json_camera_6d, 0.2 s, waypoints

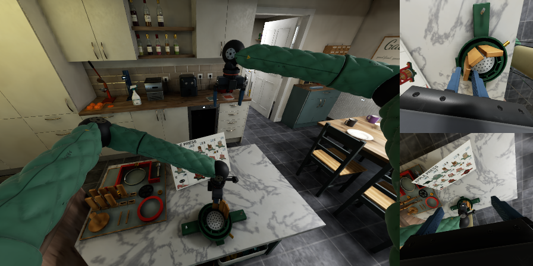R 132 -142 655, 0 83 56, 99 -6 8, 110. L 83 335 707, 1 83 56, -9 56 -82, 26. Base. Camera 824, 0 -83 -56
{"right": {"position": [0.132, -0.142, 0.655], "rotation": [-0.102, -0.559, 0.822, 0.995, -0.059, 0.084], "gripper": 0.110}, "left": {"position": [0.083, 0.335, 0.707], "rotation": [0.996, 0.044, -0.080, -0.091, 0.560, -0.824], "gripper": 0.026}, "base": [0.000, 0.000, 0.000]}

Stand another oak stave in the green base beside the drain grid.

{"right": {"position": [0.132, -0.143, 0.655], "rotation": [-0.102, -0.560, 0.822, 0.995, -0.059, 0.083], "gripper": 0.110}, "left": {"position": [0.013, 0.305, 0.699], "rotation": [0.997, 0.040, -0.070, -0.081, 0.559, -0.825], "gripper": 0.026}, "base": [0.000, 0.000, 0.000]}
